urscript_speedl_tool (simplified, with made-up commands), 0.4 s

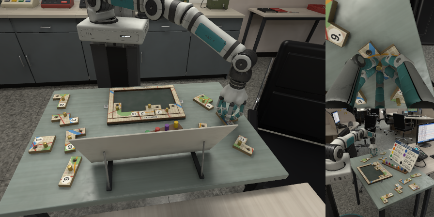R 302 536 653, 0 100 0, 29 0 -96, 22, tips 0 -18 147, 18 -6 147, 11 16 146, -12 16 146, -18 -5 147. Base. Camera 568, 2 62 79, 100 -4 0

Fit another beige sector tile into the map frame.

speedl(in_tool([-0.001, -0.001, 0.008, 0.00, 0.00, 0.00]), a=5)
rq_move(242)
set_thumb([0.000, 0.015, 0.000])
set_index([-0.014, 0.006, 0.001])
set_middle([-0.008, -0.011, 0.001])
set_ring([0.009, -0.011, 0.001])
set_little([0.017, 0.006, -0.002])
set_base([0.000, 0.000, 0.000])
